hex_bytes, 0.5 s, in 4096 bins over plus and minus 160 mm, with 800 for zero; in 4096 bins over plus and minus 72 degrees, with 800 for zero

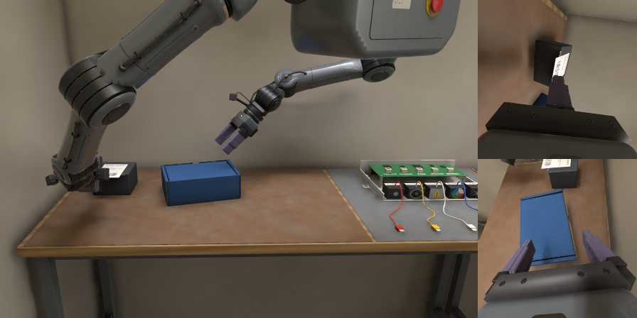R -46 376 1215, -69 69 -20, -27 0 96, 94. L -396 422 1059, -3 37 93, -1 -93 37, 0. Base. Camera 522, 0 33 94, 100 -1 0

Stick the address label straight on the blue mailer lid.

80080080080080080000080B7FF8007FC7FE803A36800800800
